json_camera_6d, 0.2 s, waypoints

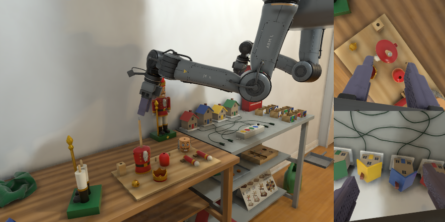R 422 -178 1367, -12 87 48, -59 33 -74, 94. L -94 -3 910, -29 90 32, 20 -27 94, 47. Base. Camera 520, -5 -96 -27
{"right": {"position": [0.422, -0.178, 1.367], "rotation": [0.799, 0.371, -0.472, -0.589, 0.329, -0.738], "gripper": 0.094}, "left": {"position": [-0.094, -0.003, 0.910], "rotation": [-0.936, -0.339, 0.098, 0.196, -0.270, 0.943], "gripper": 0.047}, "base": [0.000, 0.000, 0.000]}

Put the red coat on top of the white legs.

{"right": {"position": [0.422, -0.179, 1.367], "rotation": [0.799, 0.371, -0.473, -0.589, 0.329, -0.738], "gripper": 0.094}, "left": {"position": [-0.103, 0.017, 0.916], "rotation": [-0.935, -0.341, 0.098, 0.197, -0.269, 0.943], "gripper": 0.047}, "base": [0.000, 0.000, 0.000]}
